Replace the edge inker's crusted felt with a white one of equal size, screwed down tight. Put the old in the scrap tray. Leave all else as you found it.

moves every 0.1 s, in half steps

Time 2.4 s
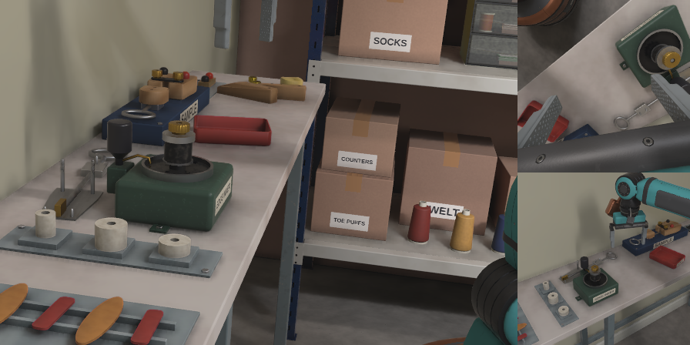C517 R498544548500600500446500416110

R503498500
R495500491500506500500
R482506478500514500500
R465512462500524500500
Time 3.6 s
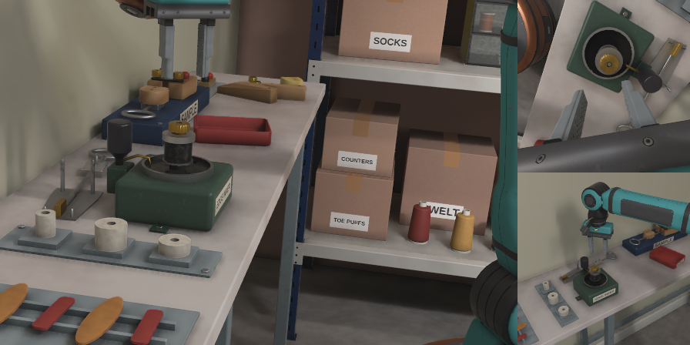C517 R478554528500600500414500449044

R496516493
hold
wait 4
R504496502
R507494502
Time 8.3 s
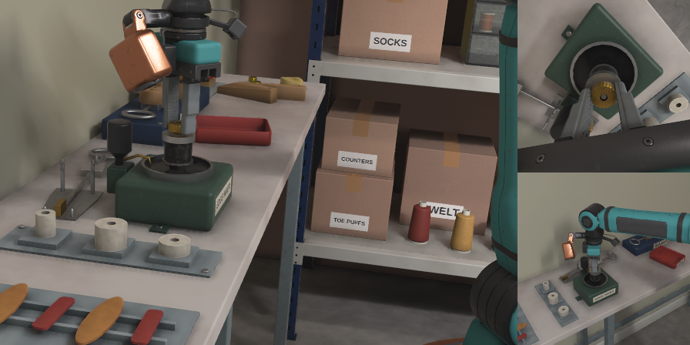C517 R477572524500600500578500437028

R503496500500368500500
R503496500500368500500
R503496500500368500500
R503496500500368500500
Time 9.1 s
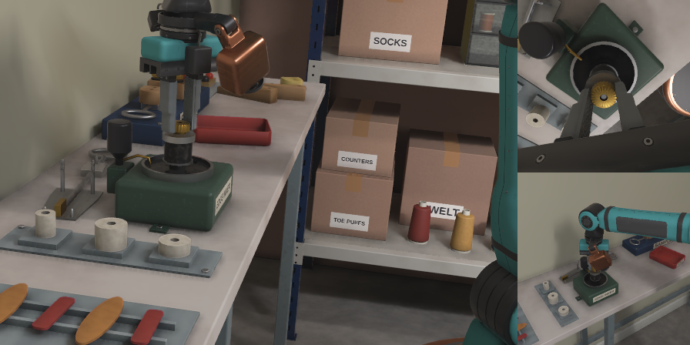C517 R477572524500600500563500577028

R503496500500368500500
R503496500500376500500
R503496500500410500500
hold
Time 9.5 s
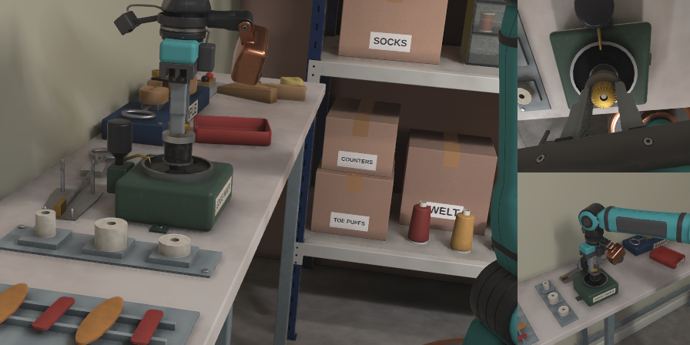C517 R477572524500600500498500600028

hold
hold
hold
hold
R503498500500500500510
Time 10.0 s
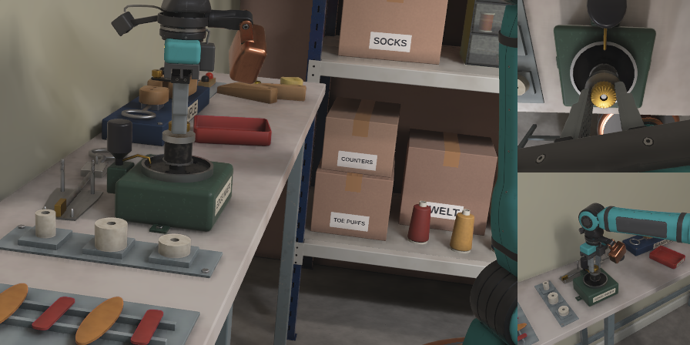C517 R477572524500600500491500600028

hold
hold
hold
R503496500500524500500
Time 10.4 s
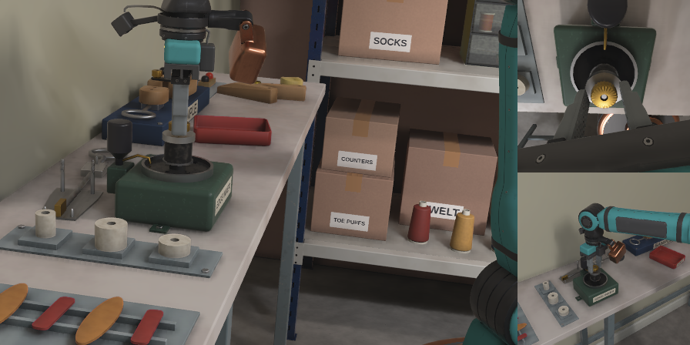C517 R477572524500600500491500600038

R503496500500568500500
R503496500499610501500
R501498501499632501500
R503498503500640500500
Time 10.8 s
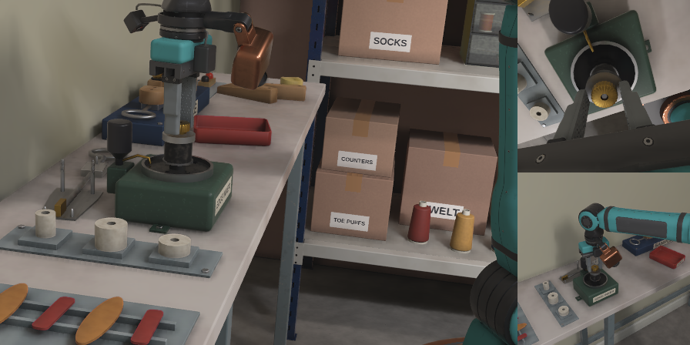C517 R477572524500600500541500591038

R503498503500642500500
R503496500500642500500
R503496500499642501500
R503496500499642501500
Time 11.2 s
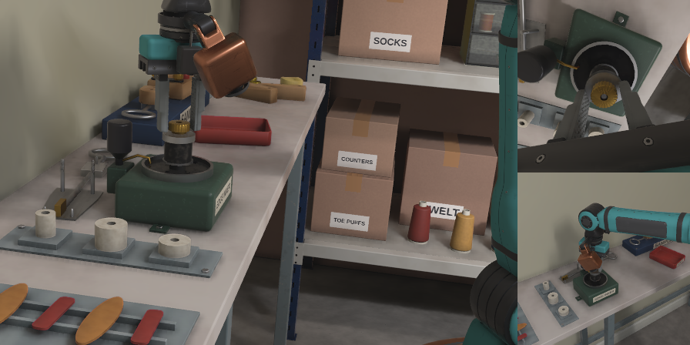C517 R477572524500600500595500531038

R503498500500642500500
R503498500500640500500
R503498500500640500500
R503496500499642501500
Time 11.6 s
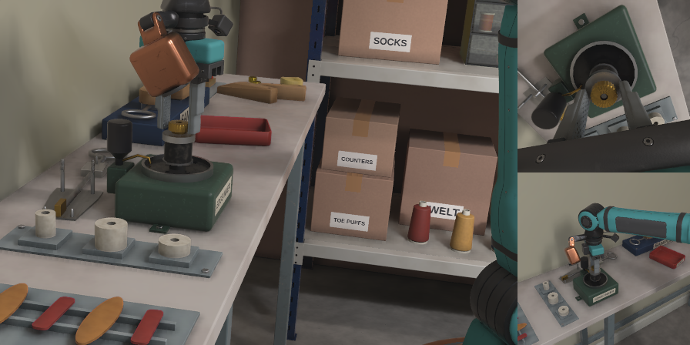C517 R477572524500600500587500450038

R504496502499642501500
R503496500500642500500
R503498500500642500500
R503498500501642501500
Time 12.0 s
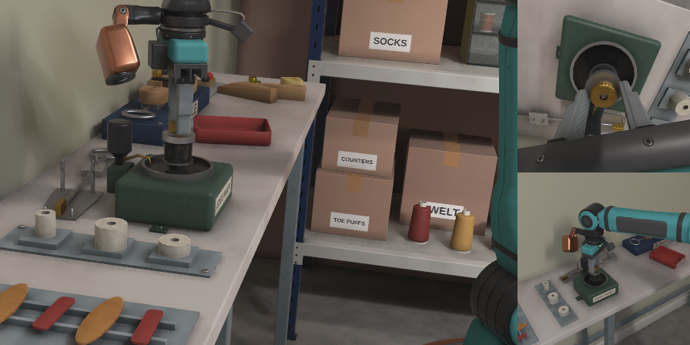C517 R477572524500600500531500405038

R503498500501642501500
R503496500500640500500
R503496500500640500500
R501498501500642500500
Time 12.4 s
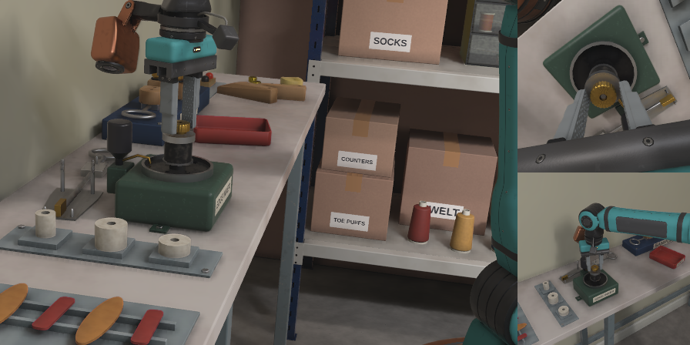C517 R477572524500600500442500419038

R503498500500642500500
R503498500500642500500
R503496500500642500500
R503496500500642500500
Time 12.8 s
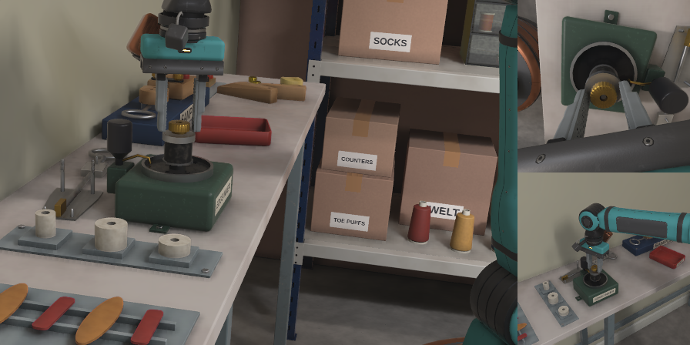C517 R477572524500600500401500489038

R503496500500640500500
R503498500500640500500
R503498503500642500500
R503498503500618500500
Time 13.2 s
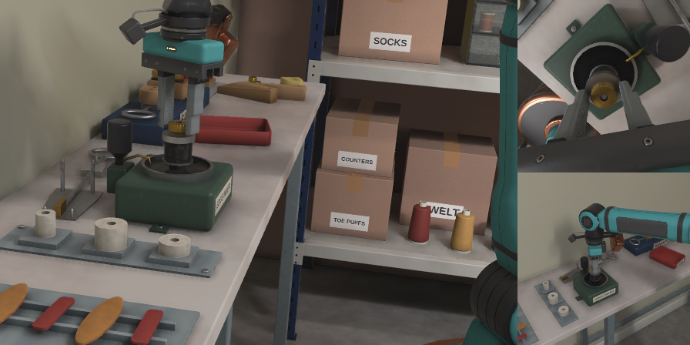C517 R477572524499600500418500558038

R501496501500572500500
R503496500
hold
R503498500499502499462
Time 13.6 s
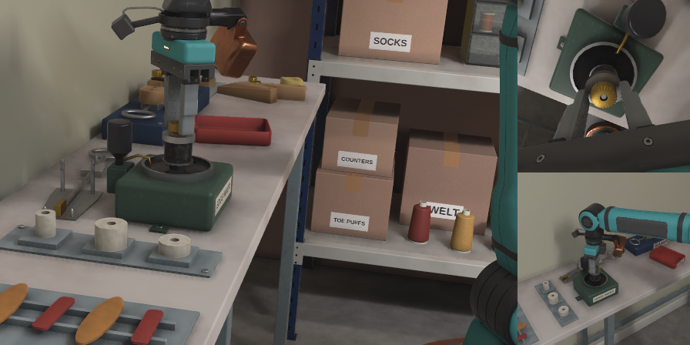C517 R477572524499600500449499586038

hold
hold
hold
R503498500500474500500
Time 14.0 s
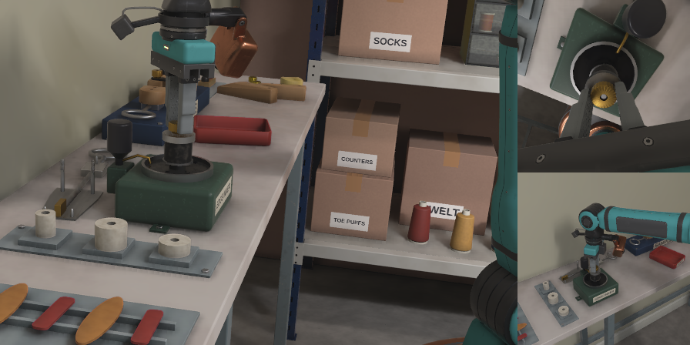C517 R477572524500600500449500586028

R503498500500430500500
R503498500500390500500
R503498500500368500500
R503498500500362500500
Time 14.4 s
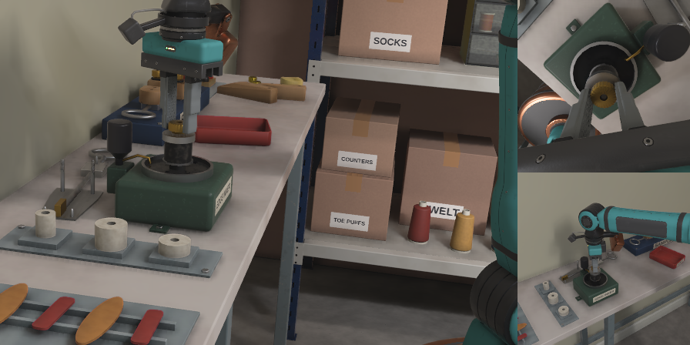C517 R477572524500600500413500550028

R503498500500360500500
R503498500499358501500
R503498500499358501500
R503498500499358501500
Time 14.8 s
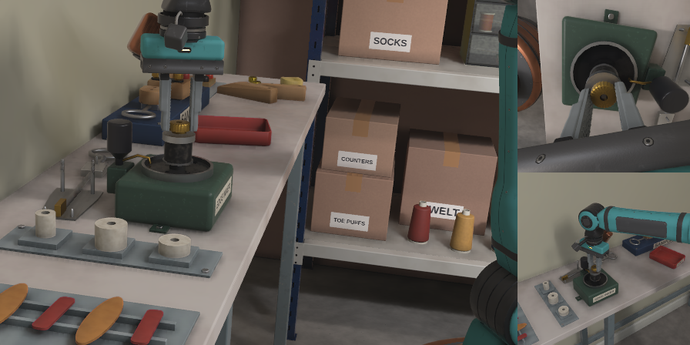C517 R477572524500600500402500479028

R501498501500358500500
R501498501500358500500
R501498501499358501500
R503498500499358501500
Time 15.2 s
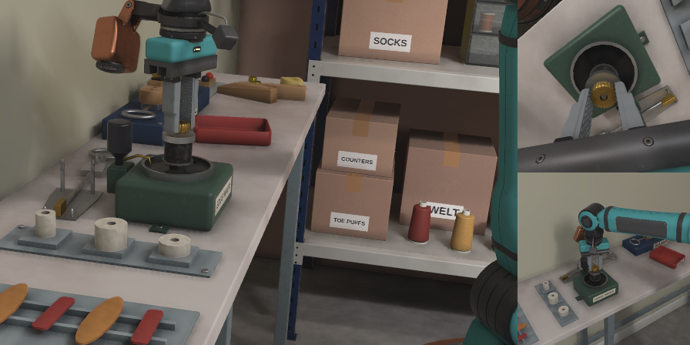C517 R477572524500600500459500409028

R503496500500358500500
R503496500500358500500
R503496500500360500500
R503496500500360500500
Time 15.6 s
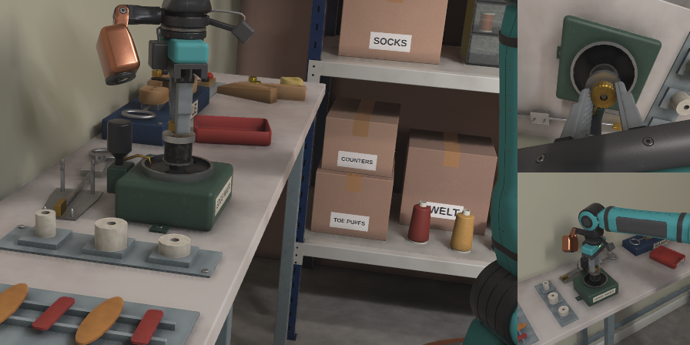C517 R477572524500600500540500408028

R503498500500358500500
R503498500500358500500
R503498500500358500500
R503498500500358500500
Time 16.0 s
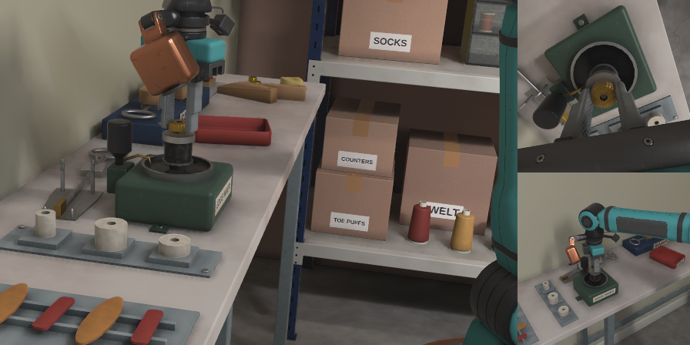C517 R477572524500600500591500459028

R503498500500358500500
R503498500500358500500
R503498500500358500500
R503496500500358500500
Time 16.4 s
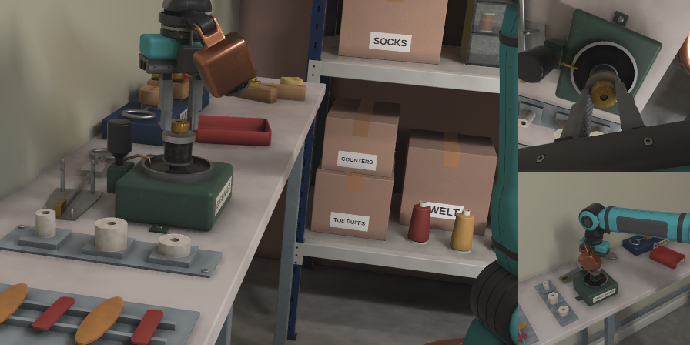C517 R477572524500600500587500549028

R503496500500358500500
R503496500500358500500
R503496500500360500500
R503496500500384500500
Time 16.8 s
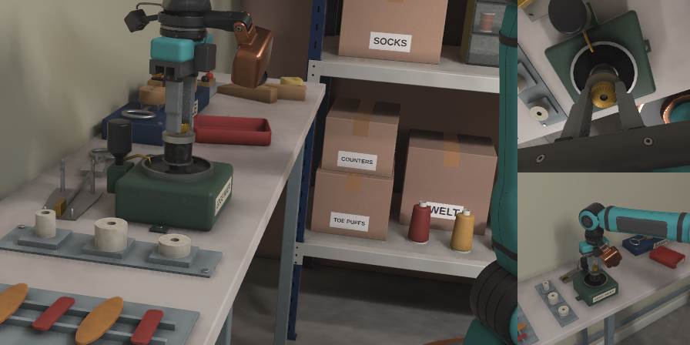C517 R477572524500600500522500598028

R503498500500428500500
hold
hold
hold
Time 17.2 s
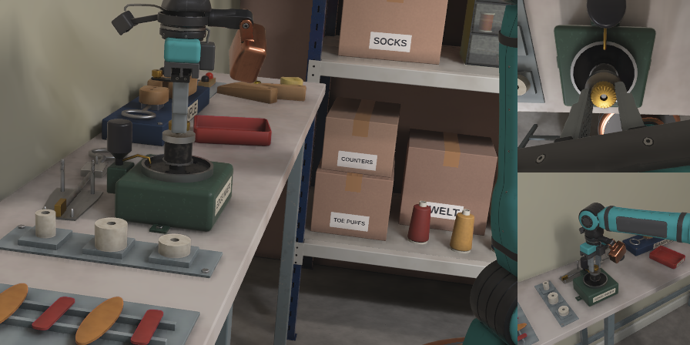C517 R477572524500600500491500600028

hold
R503498500500500500510
hold
hold
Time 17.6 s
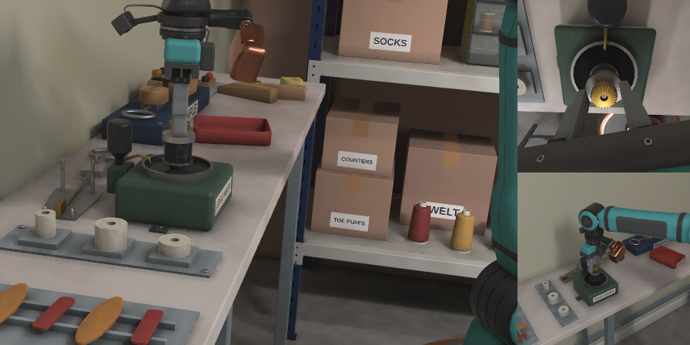C517 R477572524500600500491500600038

hold
R503496500501508501500
R503496500501546501500
R503496500500590500500
R501496501500624500500
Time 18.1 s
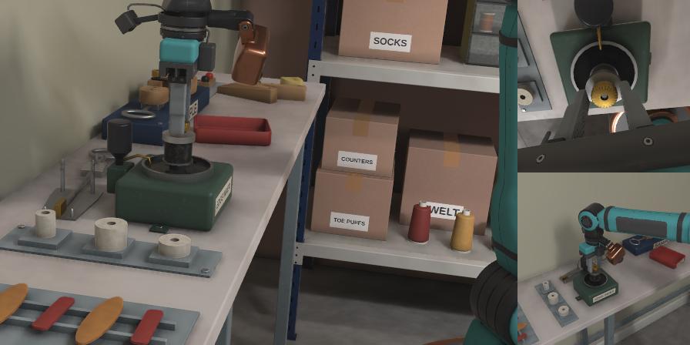C517 R477572524500600500513500599038

R501498501499636501500
R501498501499640501500
R504498502499642501500
R504496502500642500500
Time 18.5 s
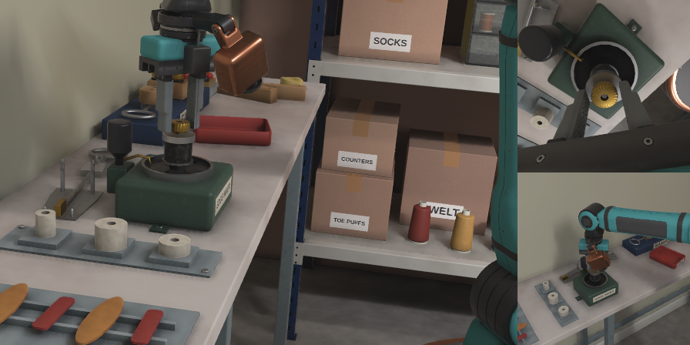C517 R477572524500600500574500567038

R504496502500642500500
R503496500500642500500
R503498500499642501500
R503498500499642501500
